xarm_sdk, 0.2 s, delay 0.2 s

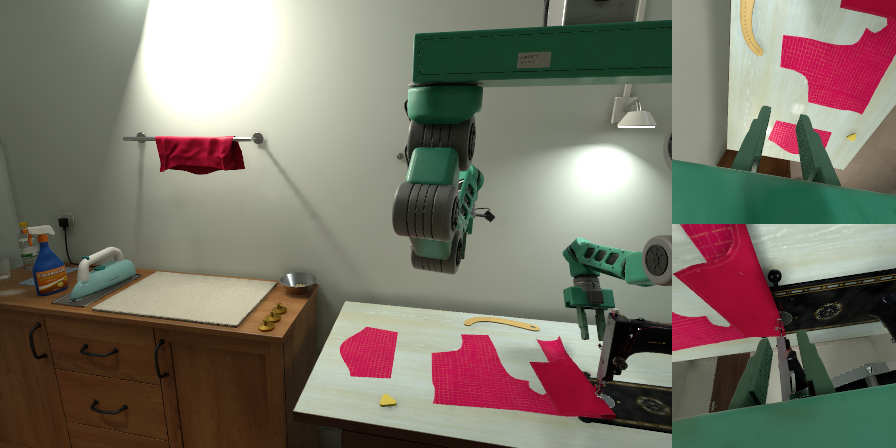R 238 -196 871, -58 -4 -81, 13 -99 -4, 32. L 371 153 1037, 0 0 -100, -100 0 0, 34. Base. Camera -848 254 1448, 94 23 -25, 23 -97 -1
right.set_servo_cartesian([238.0, -196.4, 870.6, -177.2, 35.8, 9.0])
right.set_gripper_position(265)
left.set_servo_cartesian([370.8, 153.1, 1036.7, -179.9, 0.2, -89.8])
left.set_gripper_position(275)
base.move(0.0, 0.0, 0.0)

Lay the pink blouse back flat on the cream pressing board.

right.set_servo_cartesian([285.9, -184.2, 870.1, -173.0, 28.9, 26.9])
left.set_servo_cartesian([370.8, 140.0, 986.8, -180.0, 0.2, -87.4])
left.set_gripper_position(259)
base.move(0.0, -0.1, 0.0)
